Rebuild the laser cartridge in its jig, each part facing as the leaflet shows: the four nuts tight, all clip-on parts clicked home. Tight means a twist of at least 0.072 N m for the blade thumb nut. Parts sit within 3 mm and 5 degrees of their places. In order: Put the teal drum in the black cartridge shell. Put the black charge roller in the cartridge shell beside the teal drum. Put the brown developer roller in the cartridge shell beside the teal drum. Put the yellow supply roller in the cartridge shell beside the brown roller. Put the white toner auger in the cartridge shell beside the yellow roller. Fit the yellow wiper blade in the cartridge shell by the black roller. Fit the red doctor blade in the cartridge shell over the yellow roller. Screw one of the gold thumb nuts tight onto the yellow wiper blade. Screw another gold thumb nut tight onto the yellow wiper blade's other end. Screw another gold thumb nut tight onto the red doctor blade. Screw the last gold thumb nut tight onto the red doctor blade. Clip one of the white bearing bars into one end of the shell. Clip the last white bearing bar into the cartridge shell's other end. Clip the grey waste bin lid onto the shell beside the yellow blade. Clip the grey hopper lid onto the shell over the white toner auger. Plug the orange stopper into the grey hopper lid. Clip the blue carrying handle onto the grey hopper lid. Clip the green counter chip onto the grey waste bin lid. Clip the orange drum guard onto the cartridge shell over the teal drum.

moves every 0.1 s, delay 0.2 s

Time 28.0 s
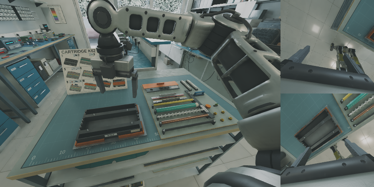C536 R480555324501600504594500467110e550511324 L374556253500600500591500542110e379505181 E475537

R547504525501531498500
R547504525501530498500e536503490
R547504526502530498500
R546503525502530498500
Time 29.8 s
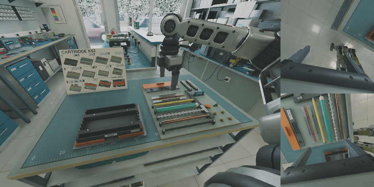C536 R525560348510599502524500403107e583518315 L375556253500600500591500542110e379505181 E475537

R504510501499470501494
R504510501499467501500
R504511500499465501494
R504511500500465501500
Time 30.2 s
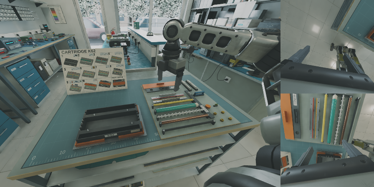C536 R526564348507600505562500422095e586520313 L374556253500600500591500542110e379505181 E475537

R504511500499465500494
R503511500499464500500
R503512499499464500494
R504511499499465501500e506503495
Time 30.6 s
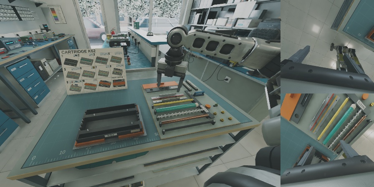C536 R528569348503600507594499465083e590524311 L375556253500600500591500542110e379505181 E475537

R504511499498465500494
R504511499499464500500
R504512500499464500494
R504511500499465500500
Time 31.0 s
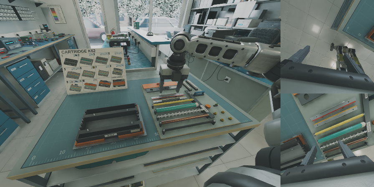C536 R530574348499600505598500518071e592526309 L375556253500600500591500542110e379505181 E475537

R504511499499465499494
R504511499499464499500
R504511499499464499494e502500498
R505511499499465499500
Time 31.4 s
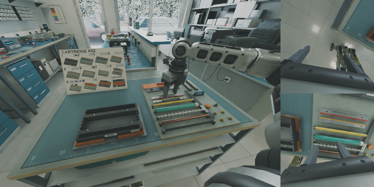C536 R531578348498600503575500566059e594528308 L375556253500600500591500542110e379505181 E475537

R505511499499465499494
R505511500500465499500
R504511500500465499495
R504510499500467498500
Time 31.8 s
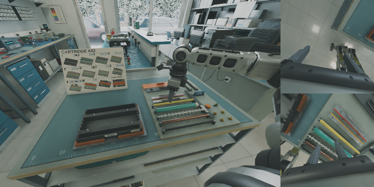C536 R534583347498600501532500595047e595529307 L375556253500600500591500542110e379505181 E475537

R504509500500470499500
R503507500500476499500
R502505500500484499500
R501503500500492500500
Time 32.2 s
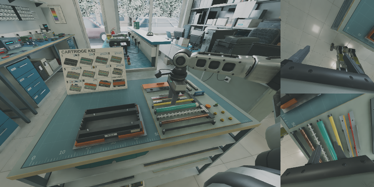C536 R535587347500600500488500599042e595531307 L374556253500600500591500542110e379505181 E475537

R500501500500497500497
R500500500500500500497
hold
hold
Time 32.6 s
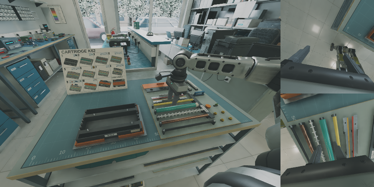C536 R535588347500600500480500598039e595531307 L375556253500600500591500542110e379505181 E475537

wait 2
R509505501
R518511503
R524514504
R524515505
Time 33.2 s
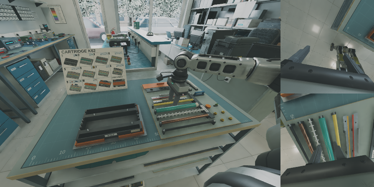C536 R539590348500600500481500598039e597532305 L375556253500600500591500542110e379505181 E475537

R517517503
R509518501
R503517501
R501515501
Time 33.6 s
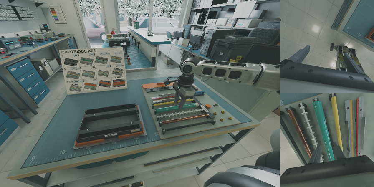C536 R546597349500600500481500598039e600534302 L375556253500600500591500542110e379505181 E475537

R500510500
hold
hold
R500499500500500500461
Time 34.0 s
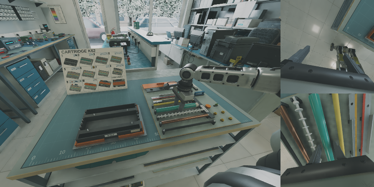C536 R547602349500600500481500598039e600535302 L375556253500600500591500542110e379505181 E475537

hold
R500500500
hold
hold
hold
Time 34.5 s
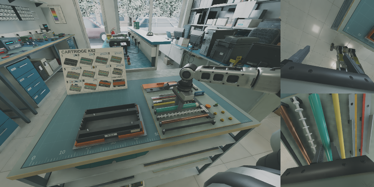C536 R547602349500600500481500598023e600535302 L375556253500600500591500542110e379505181 E475537

R500488500
R498475499e501493498
R488469497e497491502
R477471493e492492509
R463479490e485493516
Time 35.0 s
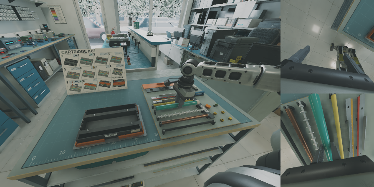C535 R545594349500600500481500598023e600533302 L374556253500600500591500542110e379505181 E475537

R453488487e476492523
R448495485e472493525
R447498485e466493526
R447499485e463494525
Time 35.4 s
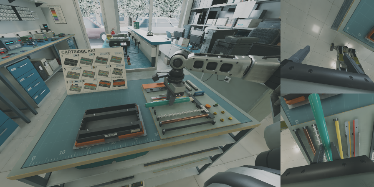C536 R526587343501600500481500598023e590529311 L375556253500600500591500542110e379505181 E475537

R448499485e461496523
R448499485e457495521
R447499485e456494518
R447499485
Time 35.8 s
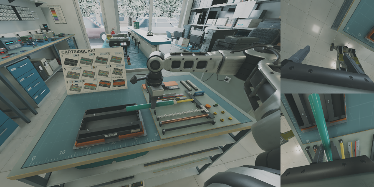C536 R503587337501600500481500598023e573527322 L374556253500600500591500542110e379505181 E475537

R447499485
R448499486
R448499486
R447499485e450498501
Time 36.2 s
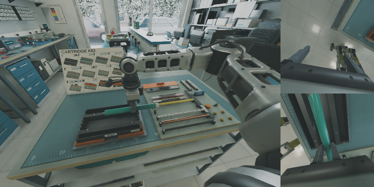C536 R480586330501600500481500598023e551526327 L375556253500600500591500542110e379505181 E475537

R448499485e449497497
R451499486e453500494
R455499487500499501500e456500491
R465500490
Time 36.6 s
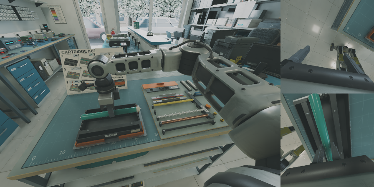C536 R457586324501600500481500598023e529526326 L375556253500600500591500542110e379505181 E475537

R476499493
R488499497
hold
hold
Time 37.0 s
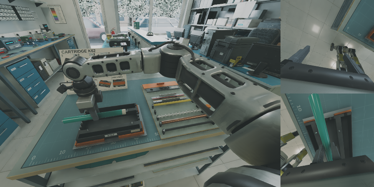C536 R446586321500600500480500598023e518526323 L375556253500600500591500542110e379505181 E475537

R500500500
hold
R500500500
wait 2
R510503502501500499500
R520507504501500498500
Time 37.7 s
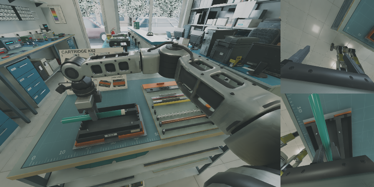C536 R446586321500600500480500598023e518526323 L375556253500600500591500542110e379505181 E475537

R526510505500501498500
R527511506500501497500
R522511505
R515510503500500498500
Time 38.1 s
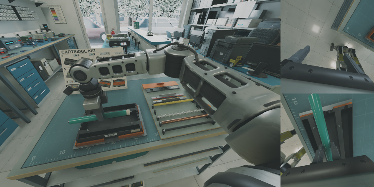C536 R454589322502600501481500598023e526527326 L374556253500600500591500542110e379505181 E475537

R507510501
R502511500
R499512500500500501500
R498511500500500502500e501502500
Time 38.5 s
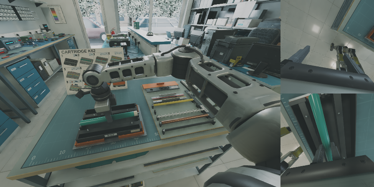C536 R460594324505600501481500598023e529529327 L375556253500600500591500542110e379505181 E475537

R499511500500500503500
R500510500500500503500
R500506500499500502500
hold
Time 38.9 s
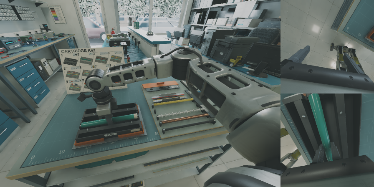C536 R460598324501600501481499598023e530530327 L375555253500600500591500542110e379505181 E475537

R500500500500500500500
hold
hold
R500500500
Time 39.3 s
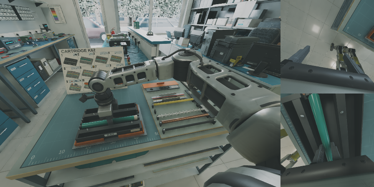C536 R460599324500600500481500598023e530531327 L374555253500600500591500542110e379505181 E475537

R500501500500500500510
R500501500500500500506
hold
hold
R500498500
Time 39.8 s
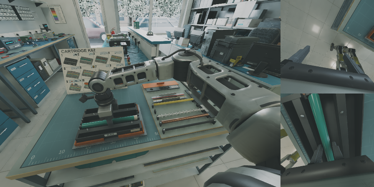C536 R460599324500600500481500598029e530531327 L375555253500600500591500542110e379505181 E475537

R500488500
R503477500
R517475498
R532478497
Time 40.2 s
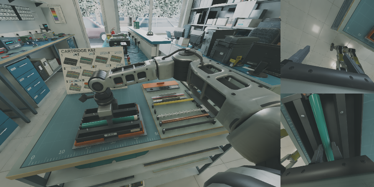C536 R460596324500600500481500598029e531529327 L375555253500600500591500542110e379505181 E475537

R544486497
R551493497e549492498
R554497496
R554499496
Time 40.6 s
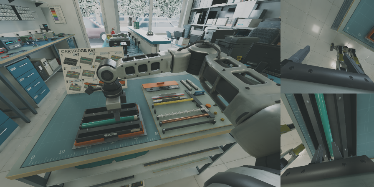C536 R475588322500600501481499598029e549525327 L375555253500600500591500542110e379505181 E475537

R554499496
R554499496
R554499496
R554500497500500499497
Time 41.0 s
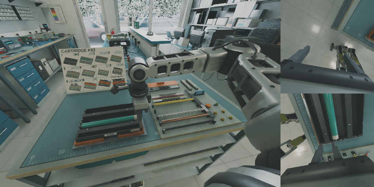C536 R498587321500600500481499598029e573525321 L374554253500600500591500542110e379505181 E475537

R554499497
R553499496
R550499496
R546499497
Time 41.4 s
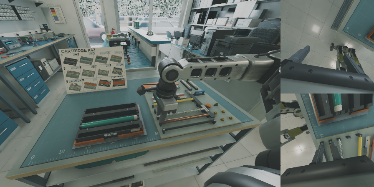C536 R522586319500600501481499598026e596530307 L374554253500600500591500542110e379505181 E475537

R536499498
R525500498
R513500499
hold
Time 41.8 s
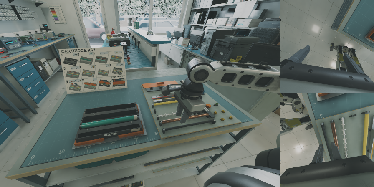C536 R539586318500600501481499598026e608534291 L374554253500600500591500542110e379505181 E475537

hold
hold
hold
hold
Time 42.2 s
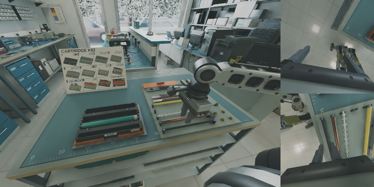C536 R541586318500600501481500598026e608534290 L375554253500600500591500542110e379505181 E475537

hold
R507506502
R515512503
R520517504
R522518505
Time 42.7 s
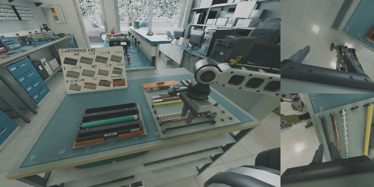C536 R545588318500600500481500598026e610535288 L375554253500600500591500542110e379505181 E475537

R518518504
R513517502
R506515501
R502513501
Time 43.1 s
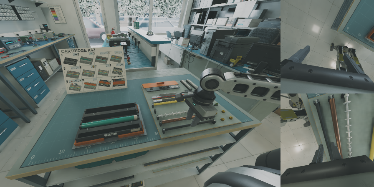C536 R552596320500600500481500598026e613536281 L374554253500600500591500542110e379505181 E475537

R500508501
hold
hold
R500500500500500500474
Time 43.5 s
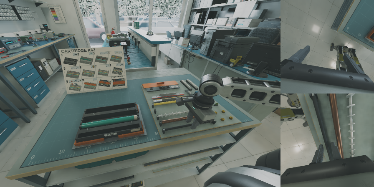C536 R553600320500600500481500598026e613536281 L375554253500600500591500542110e379505181 E475537

hold
hold
hold
hold
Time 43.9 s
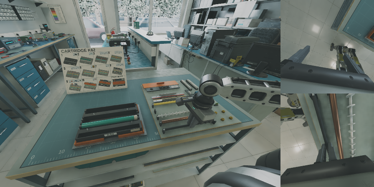C536 R553600320500600500481500598009e613536281 L375554253500600500591500542110e379505181 E475537

hold
R499488499
R496476499
R484472500
R471474500
R458482499499500500500
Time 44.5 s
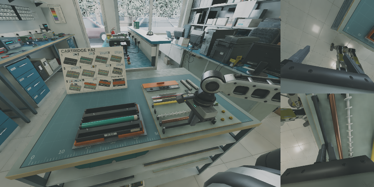C536 R551593320500600501481499598009e612536283 L374554253500600500591500542110e379505181 E475537

R450490499e469486547
R446496499e463483549
R446498499e459483545
R446498498
